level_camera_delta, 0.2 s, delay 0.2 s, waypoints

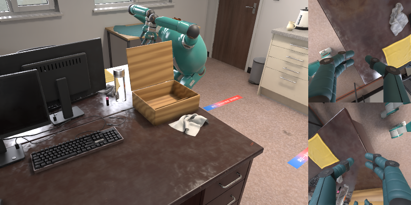R -67 569 1940, -18 98 -10, 97 19 14, 26, tips 0 -22 146, 12 21 147, -12 21 147. L -40 565 1728, -18 98 -10, -97 -19 -13, 25, tips 0 22 146, 12 -21 147, -12 -21 147. Base. Camera 810, 0 51 86, 100 -1 0

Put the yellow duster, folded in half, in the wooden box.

R500501499500501499499t500500500i500498500m500499500 L499501500500500500499t500500500i500501500m500501500 B576439515
